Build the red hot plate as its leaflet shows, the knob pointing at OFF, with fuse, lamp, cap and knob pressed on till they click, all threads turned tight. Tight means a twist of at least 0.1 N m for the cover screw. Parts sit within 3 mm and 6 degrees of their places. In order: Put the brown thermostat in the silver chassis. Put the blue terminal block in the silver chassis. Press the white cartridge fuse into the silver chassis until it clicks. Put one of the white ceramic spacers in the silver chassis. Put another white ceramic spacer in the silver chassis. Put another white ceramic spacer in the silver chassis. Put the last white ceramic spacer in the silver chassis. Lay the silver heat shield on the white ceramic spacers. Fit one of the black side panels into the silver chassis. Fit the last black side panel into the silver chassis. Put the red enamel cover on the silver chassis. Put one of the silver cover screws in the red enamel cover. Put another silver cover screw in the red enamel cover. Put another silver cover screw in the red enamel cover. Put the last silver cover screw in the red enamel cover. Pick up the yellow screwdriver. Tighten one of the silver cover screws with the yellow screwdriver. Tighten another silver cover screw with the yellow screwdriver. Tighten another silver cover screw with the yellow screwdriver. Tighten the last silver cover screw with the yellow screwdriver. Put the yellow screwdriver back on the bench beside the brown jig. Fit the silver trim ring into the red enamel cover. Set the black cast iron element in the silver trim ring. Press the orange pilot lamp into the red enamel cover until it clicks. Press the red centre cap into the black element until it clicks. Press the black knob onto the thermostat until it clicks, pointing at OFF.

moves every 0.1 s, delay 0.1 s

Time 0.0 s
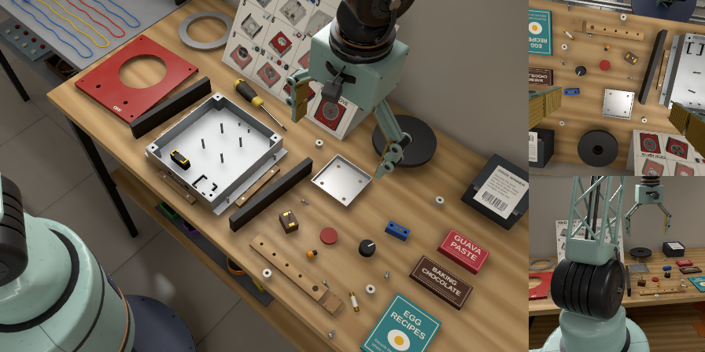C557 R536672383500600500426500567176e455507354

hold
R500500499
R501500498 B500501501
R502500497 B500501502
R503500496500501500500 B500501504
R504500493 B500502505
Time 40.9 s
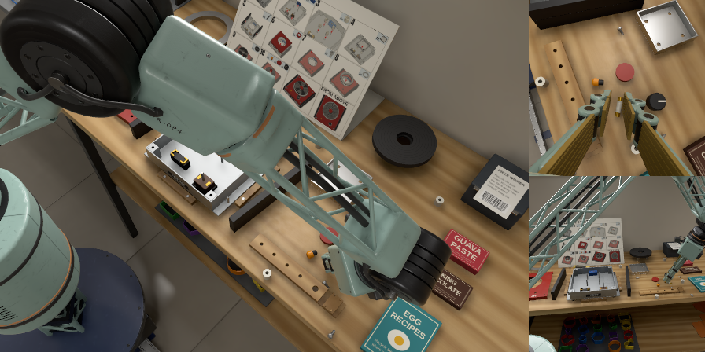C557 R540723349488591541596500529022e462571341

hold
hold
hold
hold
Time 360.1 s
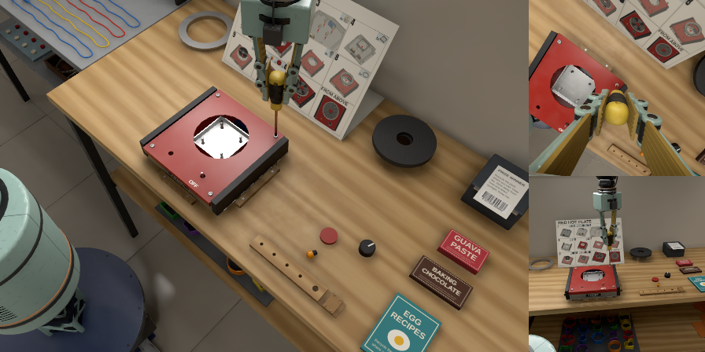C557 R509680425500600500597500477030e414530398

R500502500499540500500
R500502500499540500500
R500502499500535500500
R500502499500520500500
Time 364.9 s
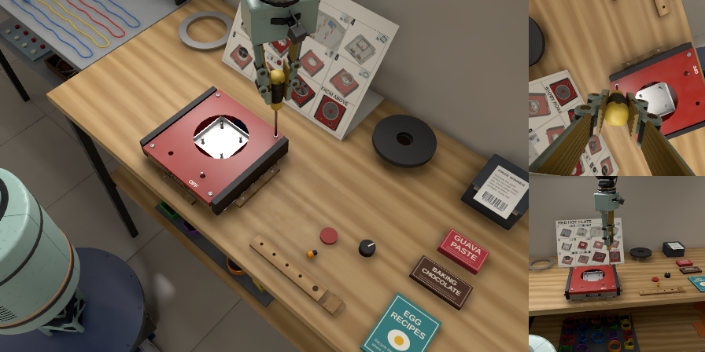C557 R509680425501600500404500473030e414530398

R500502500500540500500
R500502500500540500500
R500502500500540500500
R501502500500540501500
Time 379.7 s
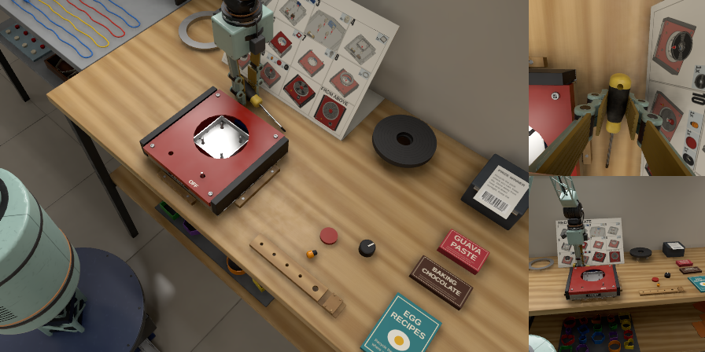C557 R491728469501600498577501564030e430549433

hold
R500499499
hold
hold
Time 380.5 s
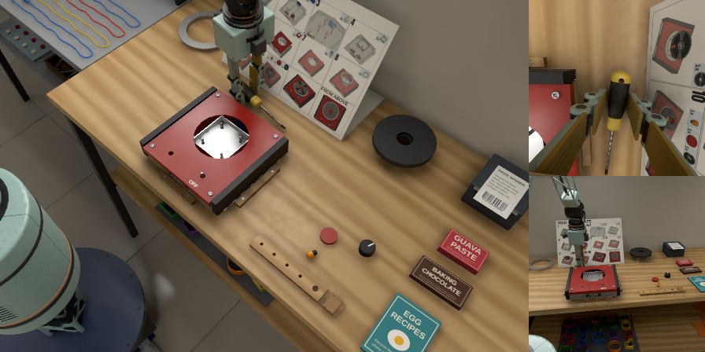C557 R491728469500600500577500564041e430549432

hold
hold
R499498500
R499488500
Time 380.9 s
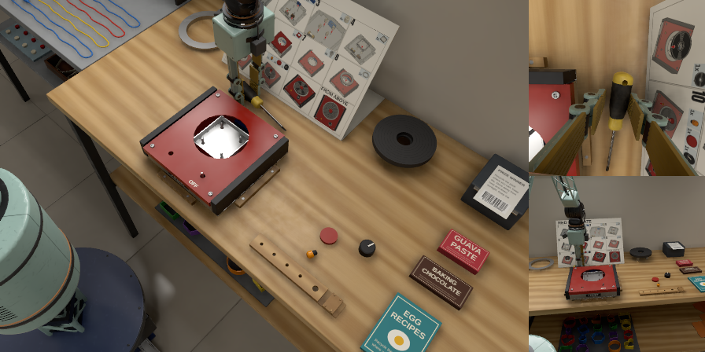C557 R491728469500600500577500564041e430549432

R500477500
R500473500
R500478500
R500488500
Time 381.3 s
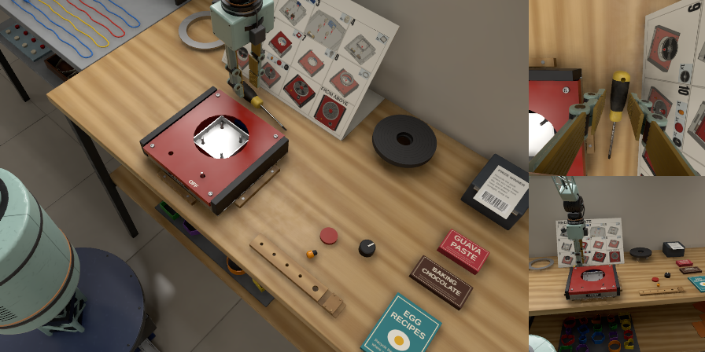C557 R491719469501600500577499564041e426545429

hold
hold
R500500500
R500497500500500500540
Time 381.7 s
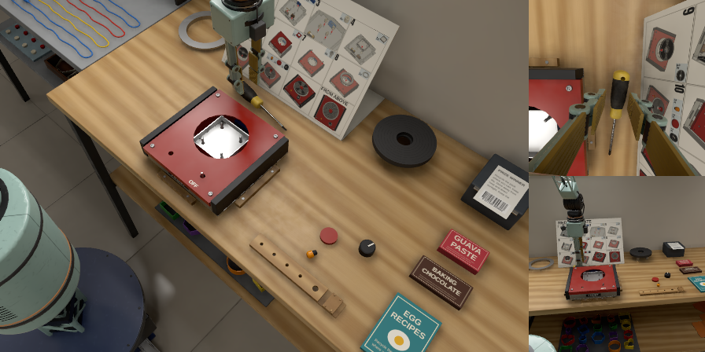C557 R491717469500600500577500564041e424543428

R500487500500500500540
R499474501500500500540
R496459504500498500540
R490451508500495501540
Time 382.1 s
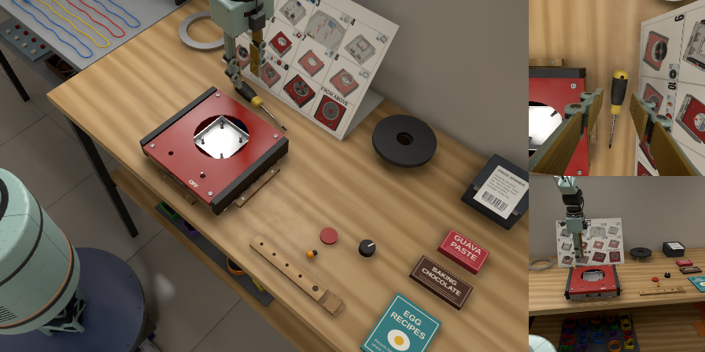C557 R491709469501600500577499564057e421541426

R477457518500488501540
R465470530499482501540
R458485540499478501540
R458495545500476501540
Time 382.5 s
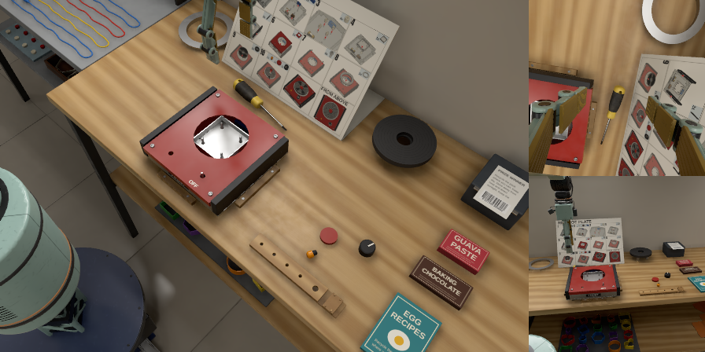C557 R479692479501600500562499579114e407533424

R464501551500476501540
R471501556500477501540
R479501560501478502500
R484503562501479502500
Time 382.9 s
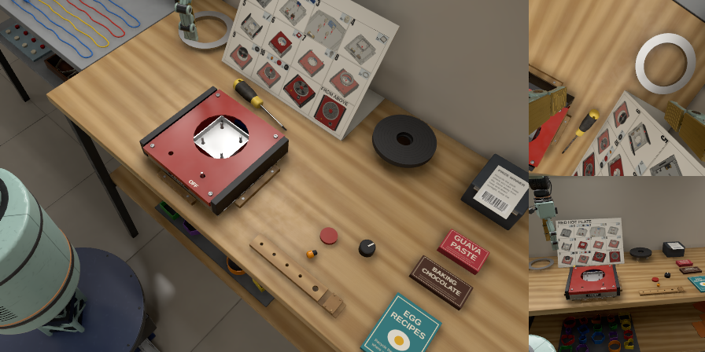C557 R466691499502600499534501594164e399533435

R488507561501481502500
R491512558502483501500
R494522546503486501500
R495532533503490501500
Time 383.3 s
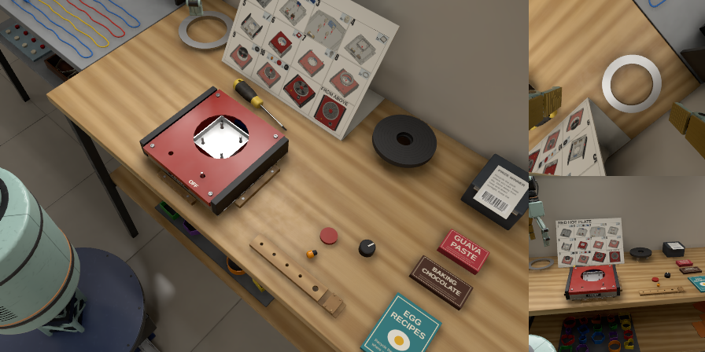C557 R461694527501600498503502600176e400541451

R498539519503494500500
R499542509
R499543503502499500500
R500542501
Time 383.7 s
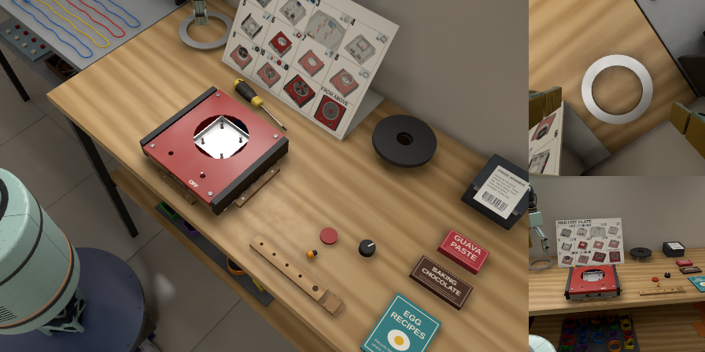C557 R460711534500600499496501600176e405550462

R500534500
R500524500
R500513500
hold
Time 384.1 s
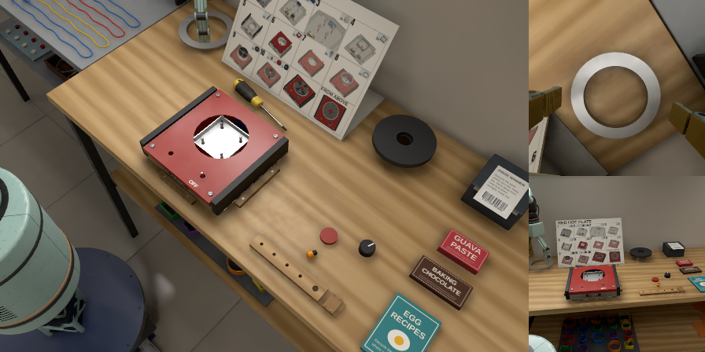C557 R460724535500600499495501600176e409557467

hold
hold
R501508499
R502516499
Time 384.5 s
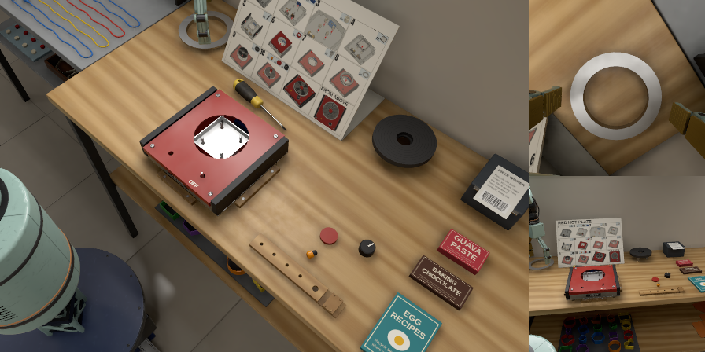C557 R460725534500600500495500600176e409557468

R501517499
R500511499
R500505500
hold
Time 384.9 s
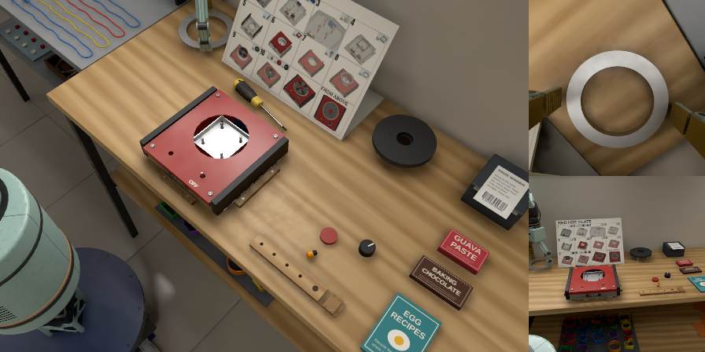C557 R461731534500600500495500600176e412560470

hold
hold
R500500500500500500476
hold
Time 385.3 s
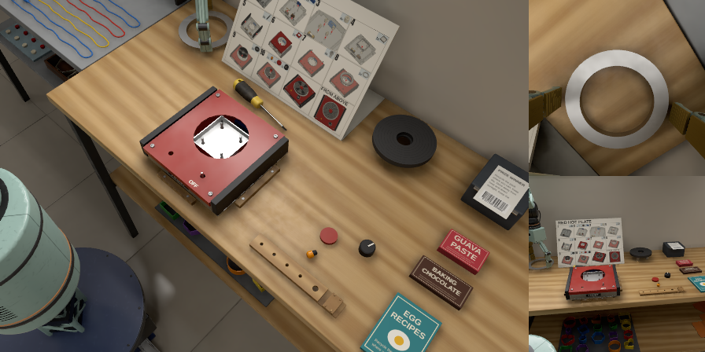C557 R461731534500600500495500600176e412560470

hold
hold
hold
hold
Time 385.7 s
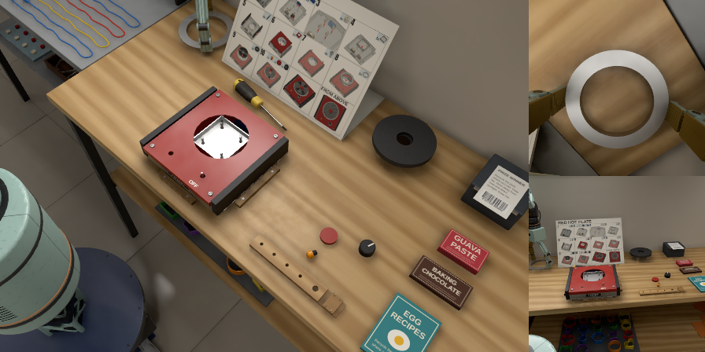C557 R461731534500600500495500600164e412560470

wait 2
R500487500
R500472500
R500454499
R499444496
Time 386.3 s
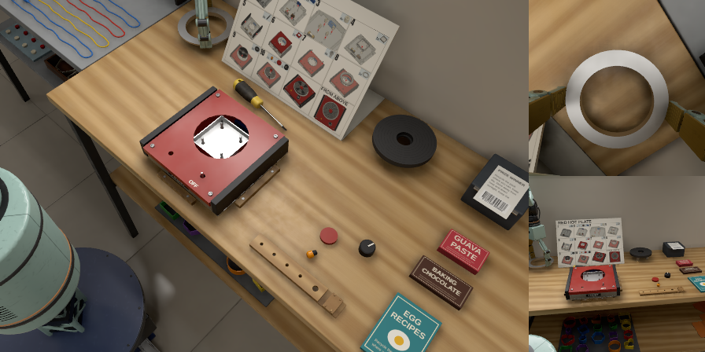C557 R461725534500600500495500600164e410557467

R497442484
R496449469
R494467452
R492482441
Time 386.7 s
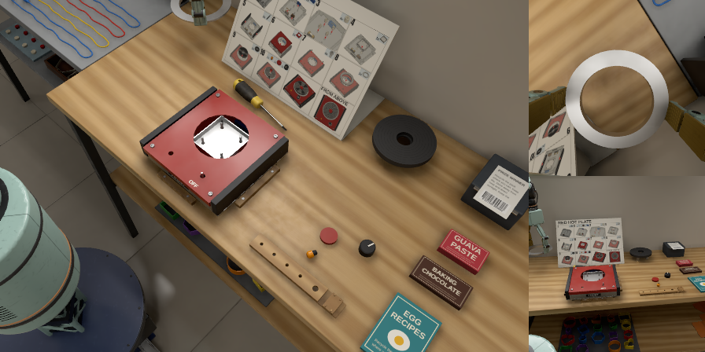C557 R460704530501600501495499600164e401544454

R491493436
R491495434
R492496434
R492497434
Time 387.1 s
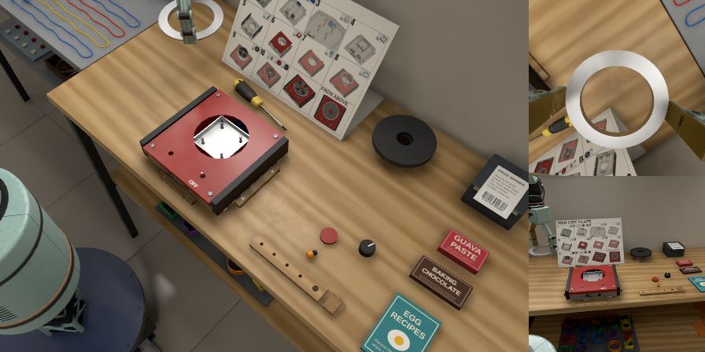C557 R456697504501600502495498600164e395532435

R495497434
R500497434
R506496435
R511496436
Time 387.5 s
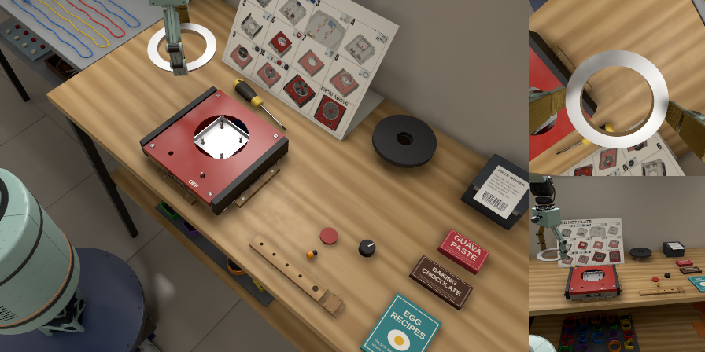C557 R453695472500600503495497600164e391524418

R520496439
R529496442497501500500
R536499446
R540504451
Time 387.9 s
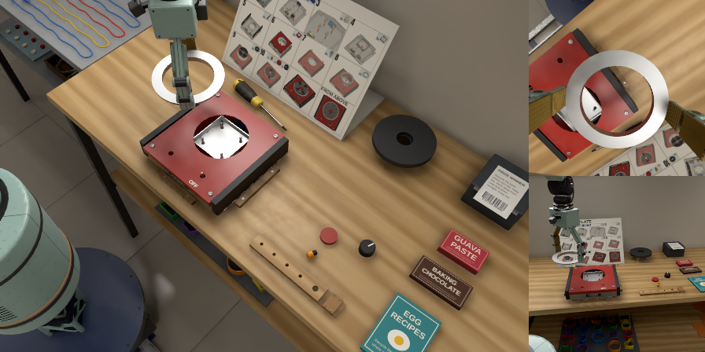C557 R461693446499600503495497600164e392521405

R535517462
R526529472
R515538483
R507540492
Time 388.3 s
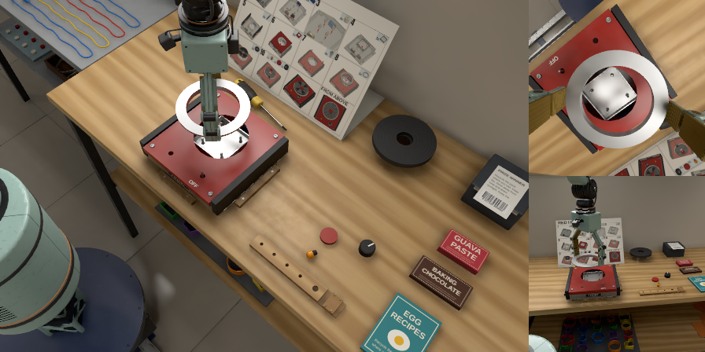C557 R474698430498600502496497600164e405525400

R503534497
R501525499
R499513500
R500505500
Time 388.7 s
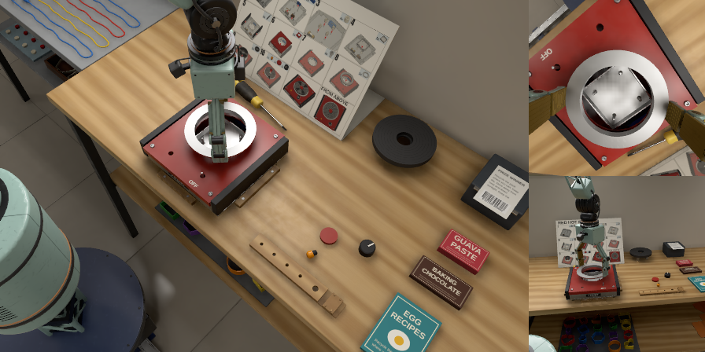C557 R477713426499600500496500600164e416531404

hold
R500500500
R500500500
R500504500
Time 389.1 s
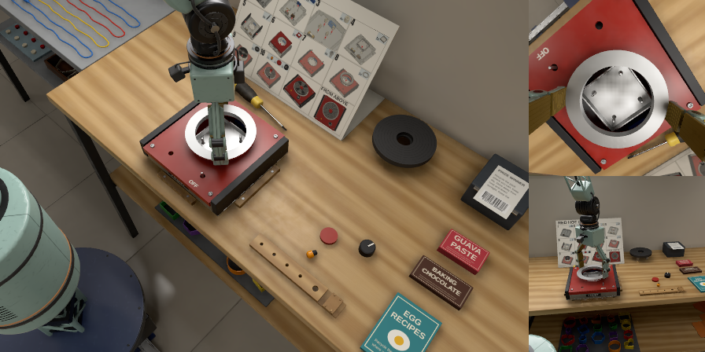C557 R477715426500600500496500600164e416532404

R500508501
R500509501
R500507500
R500504500
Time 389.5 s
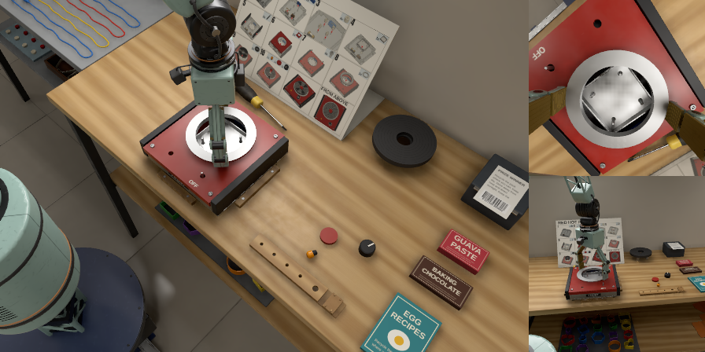C557 R477718426500600500496500600164e419533405

R500501500
hold
hold
R500501501500500500512
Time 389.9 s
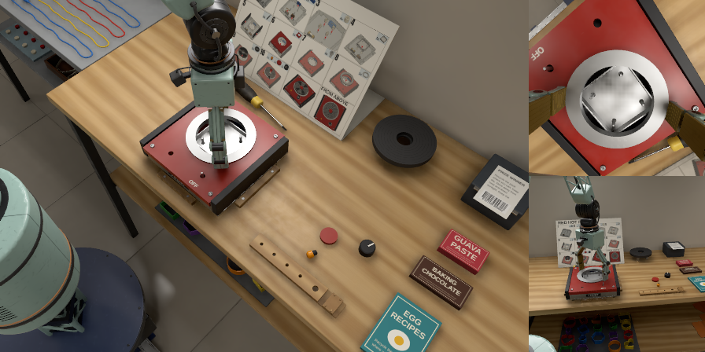C557 R477719426500600500496500600164e419534405

hold
hold
hold
R500497500
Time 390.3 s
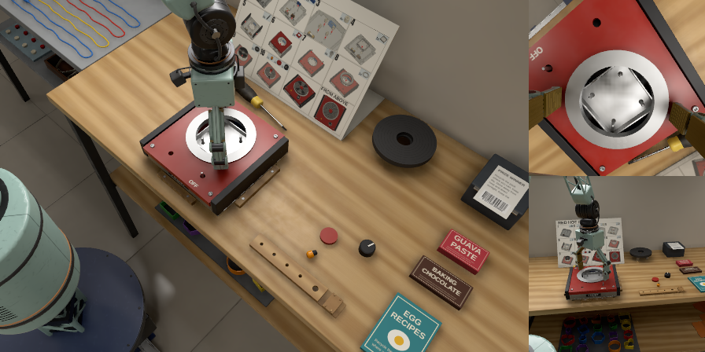C557 R477719426500600500496500600176e419534405

R501491500
R500489500
hold
R500500500
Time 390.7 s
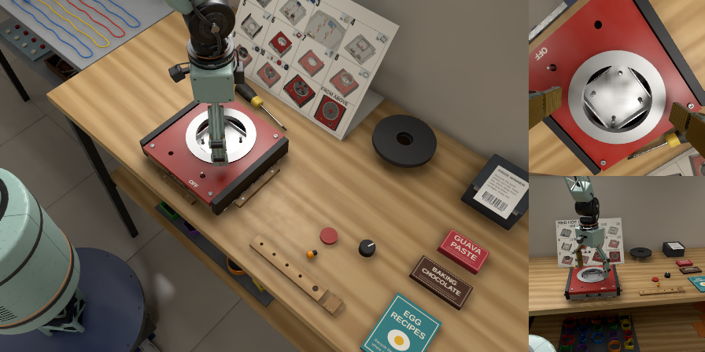C557 R477716426500600500496500600176e417532404

hold
hold
R500487500500500500488
R501472500
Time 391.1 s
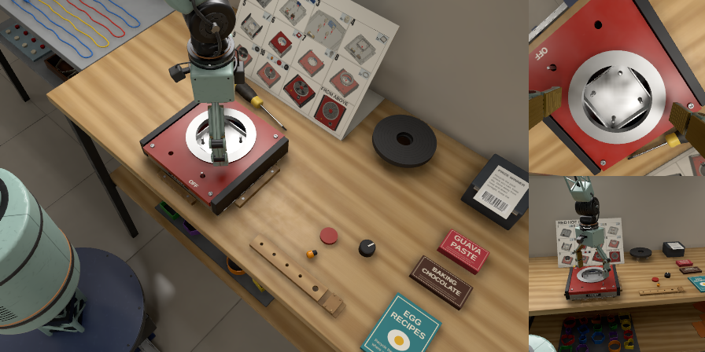C557 R477716426500600500496500600176e417532404

R507456500500498500500
R518451500500495500500
R536458500500491501500
R553474500500487501500
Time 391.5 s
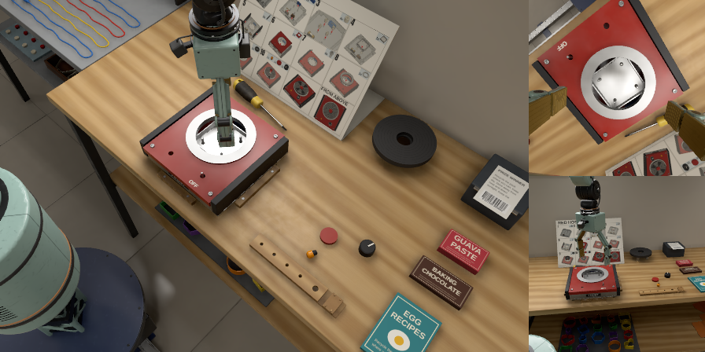C557 R482696426501600500491500600164e406526400

R564491501499485501500
R565497500499484500500
R567501501500484499500
R567502501500484498500
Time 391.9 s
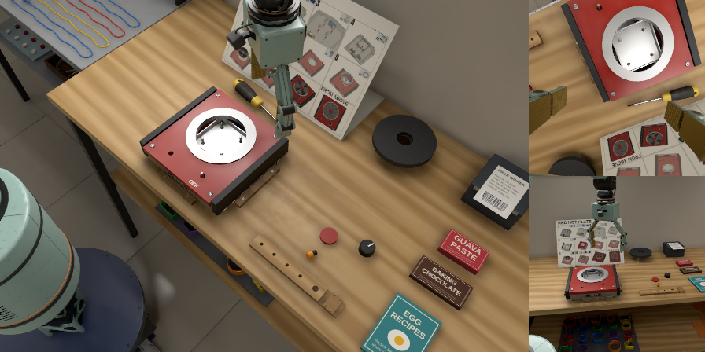C557 R509692426498600500468500595164e419532400

R567502500500484498500
R567502500500484498500
R566502500501484497500
R566502501501484497500
